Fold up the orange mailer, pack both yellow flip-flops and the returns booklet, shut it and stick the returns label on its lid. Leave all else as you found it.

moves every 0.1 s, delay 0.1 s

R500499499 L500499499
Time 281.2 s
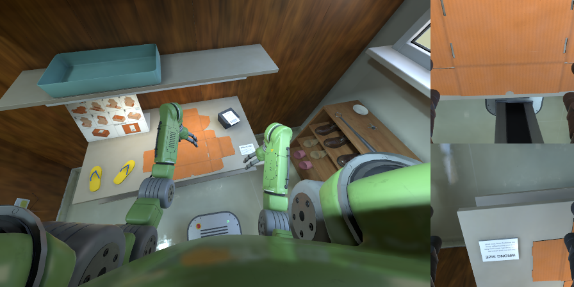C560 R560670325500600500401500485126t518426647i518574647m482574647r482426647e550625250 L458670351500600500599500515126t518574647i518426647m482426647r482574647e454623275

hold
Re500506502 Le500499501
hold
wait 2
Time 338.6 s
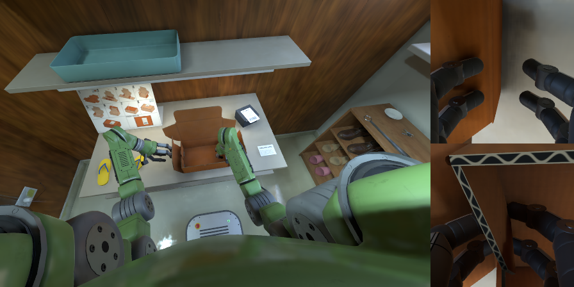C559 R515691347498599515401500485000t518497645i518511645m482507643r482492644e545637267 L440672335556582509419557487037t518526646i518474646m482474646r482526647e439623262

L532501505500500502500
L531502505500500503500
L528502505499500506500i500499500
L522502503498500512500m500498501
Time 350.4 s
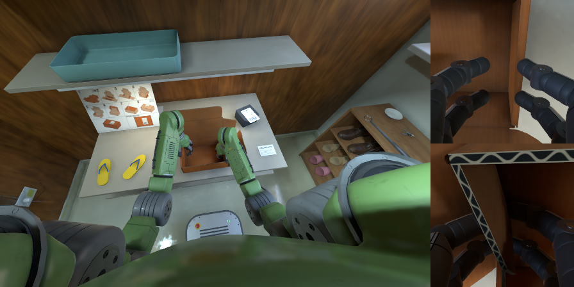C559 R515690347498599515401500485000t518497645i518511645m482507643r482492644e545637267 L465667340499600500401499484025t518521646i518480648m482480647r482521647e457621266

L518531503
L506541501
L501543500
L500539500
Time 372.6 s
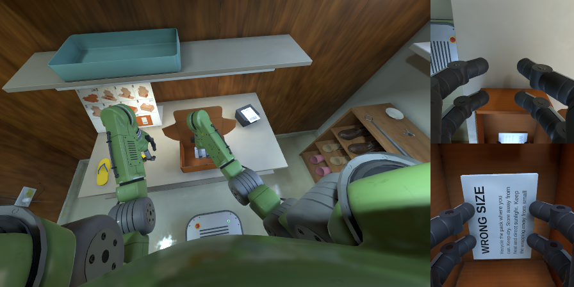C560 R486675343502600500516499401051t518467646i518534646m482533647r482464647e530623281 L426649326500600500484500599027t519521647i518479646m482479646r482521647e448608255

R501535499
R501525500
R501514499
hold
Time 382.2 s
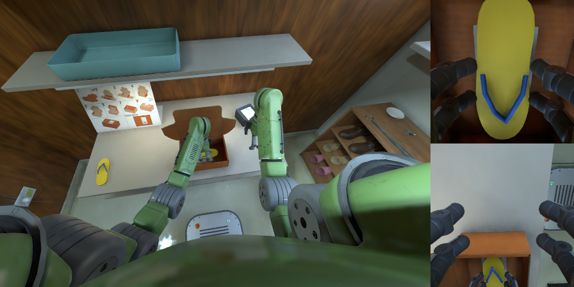C560 R548648346500600500516500401071t518457646i518543646m482544647r482457646e550608272 L486683343500600499484500599050t519534646i518469646m482466646r482536646e463627270

L500505498
hold
L500500499
Lt500497499i500505499m500504499r500494499
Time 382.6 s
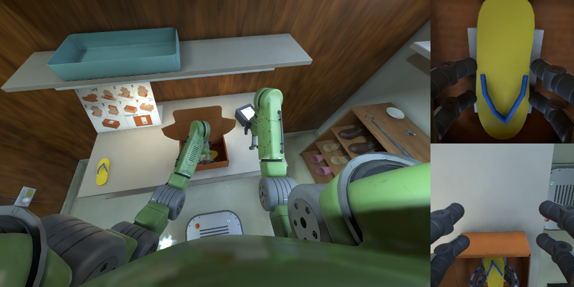C560 R548648346500600500516500401071t518457646i518543646m482544647r482457646e550608272 L486687343500600500484500599050t519534646i518469646m482466646r482536646e463629269

Lt500499500i500502500m500501500r500498500
Lt500501500i500499500m500499500r500501500
Lt500501500i500499500m500499500r500502500
Lt500502500i500498500m500498500r500502500
Lt500502500i500498500m500498500r500502500
Lt500506500i500493500m500494500r500505500
Lt500507500i500491500m500493500r500506500
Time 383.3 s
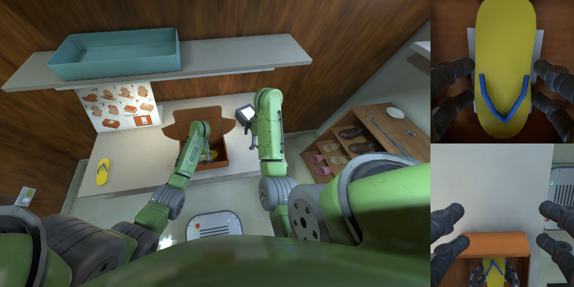C560 R548648346500600500516500401071t518457646i518543646m482544647r482457646e550608272 L486688343500600500484500599056t519537646i518466646m482463646r482539647e463629269

Lm500495500
Lr500502500
hold
Lr500499500
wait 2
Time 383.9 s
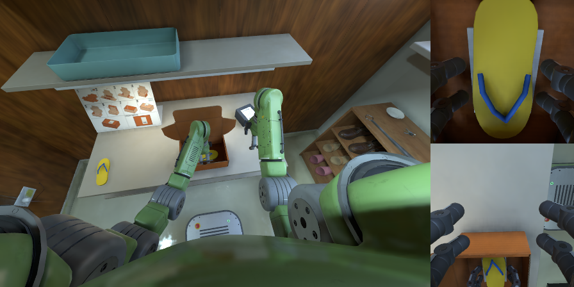C560 R548648346500600500516500401071t518457646i518543646m482544647r482457646e550608272 L486688343500600500484500599071t519544646i518457646m482457646r482543647e463629269

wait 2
L499496499
L499480499
L499462499
L497454499500501500500
L494456497499502500500
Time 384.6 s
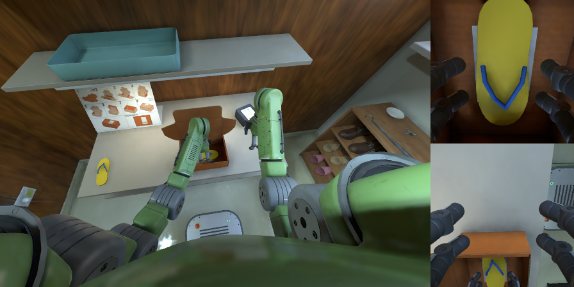C560 R548648346500600500516500401071t518457646i518543646m482544647r482457646e550608272 L486680343500600501484499599071t519544646i518457646m482457646r482543647e463627269

L485464495499505500500
L474472493499507500500
L462482490500511500500
L452489487500514501500
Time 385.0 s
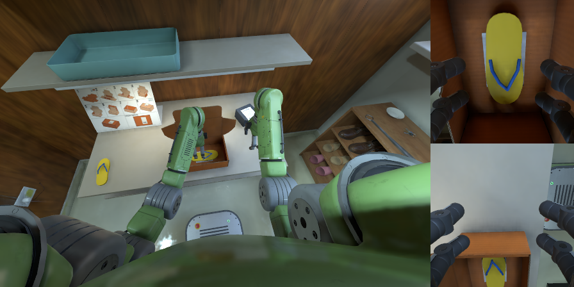C560 R548648346500600500516500401071t518457646i518543646m482544647r482457646e550608272 L478663341501600501492499600071t519544646i518457646m482457646r482543647e459621267

L445495485499516501500
L442498485499517501500
L441500484500518500500
L440500485500518501500
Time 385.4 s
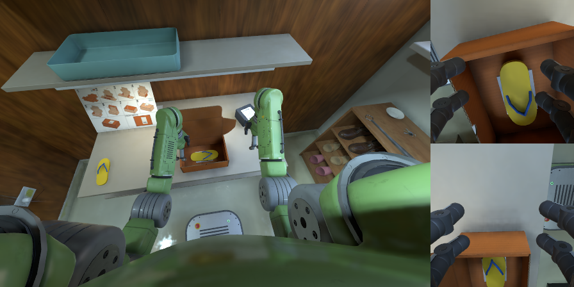C560 R548648346500600500516500401071t518457646i518543646m482544647r482457646e550608273 L458661336501600500513499599071t519544646i518457646m482457646r482543647e454619261

L440501486500518501500
L440502488499518501500
L440504490499518501500
Re500501501 L439505492500519501500e486491504
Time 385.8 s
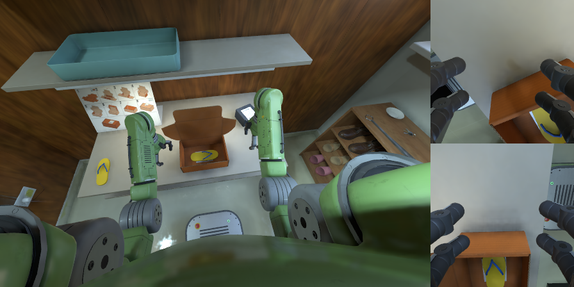C560 R548648346500600500516500401071t518457646i518543646m482544647r482457646e550608273 L433662330501600500538499592071t519544646i518457646m482457646r482543647e448617257

L439507495501519501500
L440508496500519501500
L439509497500519502500
L439508498501520502500
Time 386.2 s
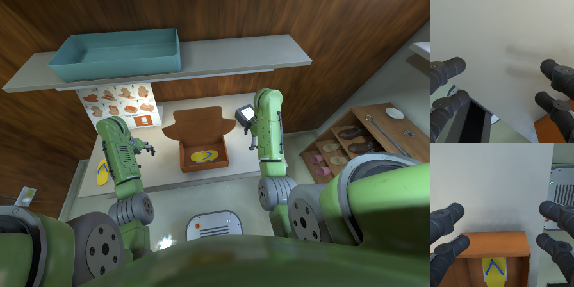C560 R548648346500600500516500401071t518457646i518543646m482544647r482457646e550609273 L404666327502600499565499576071t519544646i518457646m482457646r482543647e438614262

L439509498501520501500
L439509497501519501500
L440510496501518501500
L440512496501517502500
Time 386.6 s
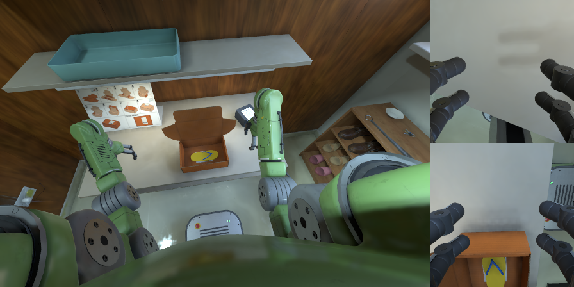C560 R548648346500600500516500401071t518457646i518543646m482544647r482457646e550609272 L378670326502600500584499555071t519544646i518457646m482457646r482543647e425611268

L441514494501515502500
L442516493501514501500
L443517492501513501500
L446516492501512502500
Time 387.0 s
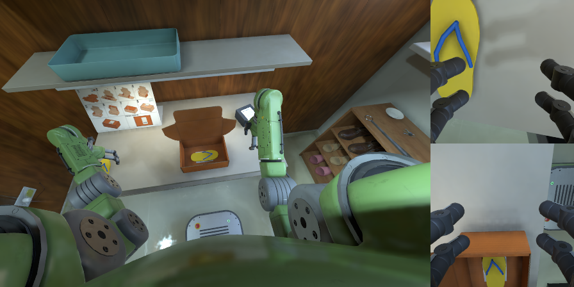C560 R548648346500600500516500401071t518457646i518543646m482544647r482457646e550609272 L357676324502600499593499537071t519544646i518457646m482457646r482543647e413607273

L466509495501507502500
L488502498
hold
hold
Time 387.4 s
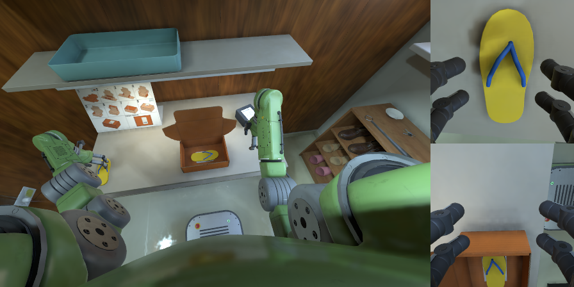C560 R549648346500600500516500401071t518457646i518543646m482544647r482457646e551609272 L342682322501600500596499527071t519544646i518457646m482457646r482543647e402602276

L501498499500501501500
hold
L501502498500500500500t500505500i500494500m500494500r500505500e501507500
L503506496500499500500t500509500i500490500m500490500r500509500e502510498
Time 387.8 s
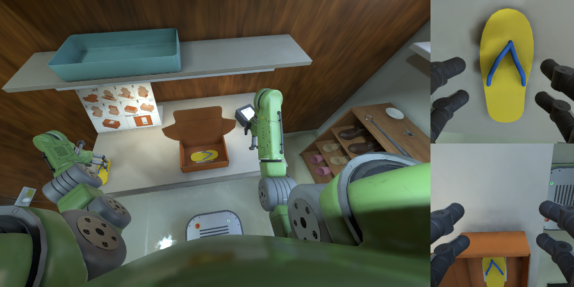C560 R548648346500600500516500401071t518457646i518543646m482544647r482457646e550609272 L342681322500600500597500526071t519544646i518457646m482457646r482543647e401602276

L504510494e502509497
L503510495e501506498
L503514495500499500500i500498500m500498500e500505499
L503518496e499504501
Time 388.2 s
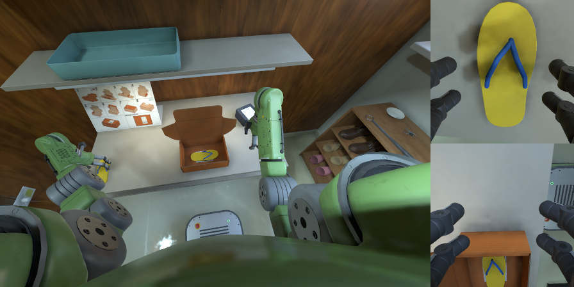C560 R548647346500600500516500401071t518457646i518543646m482544647r482457646e550608272 L343684320500600500596500527088t519552646i518448646m482448646r482551647e403605275

L502515498
L501507499
hold
hold
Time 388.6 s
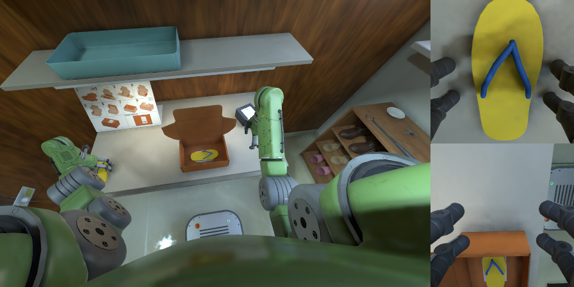C560 R548646346500600500516500401071t518457646i518543646m482544647r482457646e550608273 L343689320500600500596500528089t519552646i518448646m482448646r482552647e402606275

Lt500493500i500506500m500506500r500495500
hold
Lr500495500
Lt500499500i500506500m500506500r500494500
Li500506500m500506500
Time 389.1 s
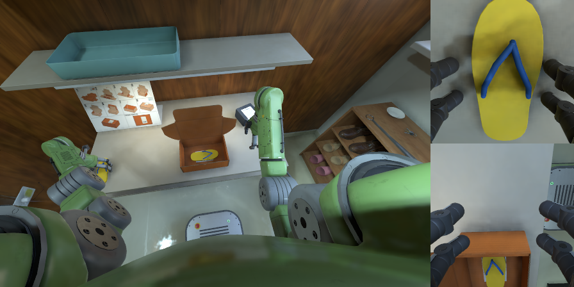C560 R548646346500600500516500401071t518457646i518543646m482544647r482457646e550608273 L343689320500600500596500528078t519546646i518452646m482452646r482549646e402606275

Lt500499500i500506500m500506500r500494500
Lt500498500i500506500m500506500r500494500
Lt500497500i500506500m500505500
Lt500496500m500505500r500494500
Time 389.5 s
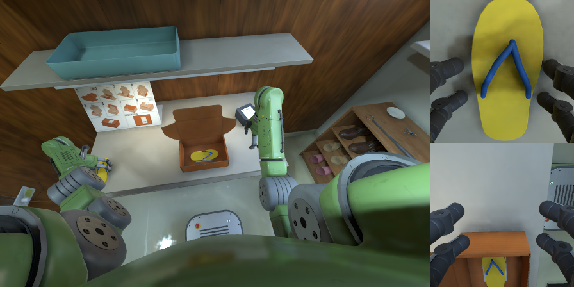C560 R548646346500600500516500401071t518457646i518543646m482544647r482457646e550608273 L343689320500600500596500528073t519545646i518457646m482457646r482545646e402606275

Lt500495500i500505500m500505500r500495500
Lt500495500i500505500m500505500r500495500
Lt500495500m500505500r500495500
Lt500501500i500500501m500505501r500495501
